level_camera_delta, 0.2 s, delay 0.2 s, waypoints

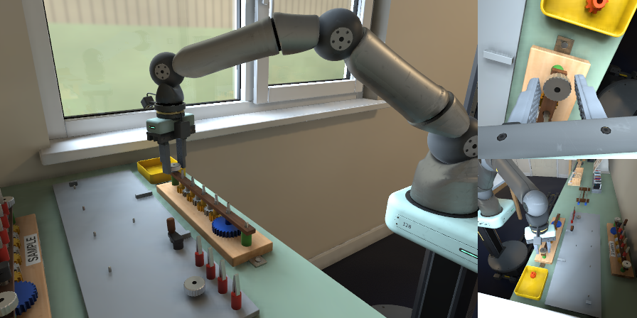R -156 276 740, 0 100 0, 58 0 82, 38. Camera 1143, 0 33 94, 100 0 0

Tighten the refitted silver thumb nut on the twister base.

R500499500500398500500
